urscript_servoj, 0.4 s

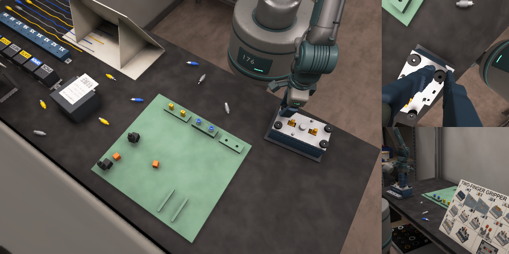R joints -28 24 123 3 40 -85, 386 196 98, -13 -4 -99, -93 -34 14, 23. Torso joints 220. Base. Camera 948 195 810, -41 -27 -87, -53 85 -1
servoj([-0.4848, 0.4211, 2.1527, 0.0471, 0.6995, -1.4749])
rq_move(189)
set_torso([0.220])
set_base([0.000, 0.000, 0.0000])

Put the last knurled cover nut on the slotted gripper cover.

servoj([-0.4833, 0.4403, 2.1555, 0.0504, 0.6776, -1.4801])
rq_move(254)
